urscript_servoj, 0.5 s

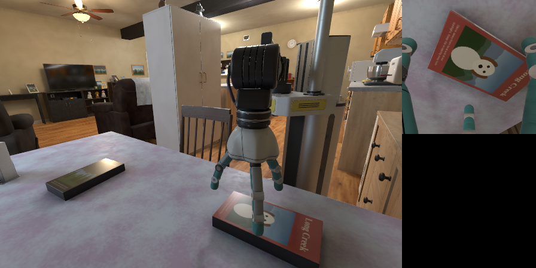R joints -59 187 187 0 -90 -80, 470 700 68, 0 1 -100, -75 66 0, 142, tips 0 -81 147, 71 41 147, -71 41 147. Torso joints 584. Camera 597 1009 302, -10 -95 -29, -99 11 -3
servoj([-1.0292, 0.187, 0.187, 0.0014, -1.5650, -1.3957])
rq_move(0)
set_thumb([0.000, -0.081, 0.147])
set_index([0.071, 0.041, 0.147])
set_middle([-0.071, 0.041, 0.147])
set_torso([0.584])

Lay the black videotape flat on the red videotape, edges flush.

servoj([-0.9451, 0.169, 0.169, 0.0010, -1.4211, -1.2723])
set_thumb([0.000, -0.082, 0.147])
